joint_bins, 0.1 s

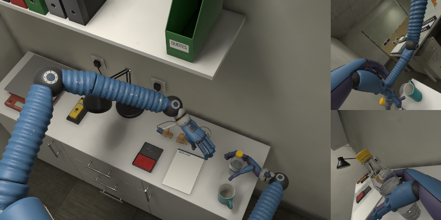R joints 32 26 -12 53 111 -89 -10, 741 -307 93, -51 85 -14, 86 51 -2, 102, tips 15 -17 141, 24 101 142, 6 99 142, -10 99 138. L joints 105 16 -121 90 -2 36 87, 651 -188 327, -11 -35 -93, 30 88 -37, 70, tips 14 1 143, 23 -84 142, 6 -84 142, -10 -84 138. Torso joints 466. Camera 15 -432 1741, 46 28 -84, 45 -89 -5

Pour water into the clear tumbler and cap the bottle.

129 128 128 127 128 128 128 230 128 128 128 128 128 128 128 128 128 128 128 128 128 128 128 128 128 128 128 153 128 128 128 128 128 128 128 128 128 128 128 128 128
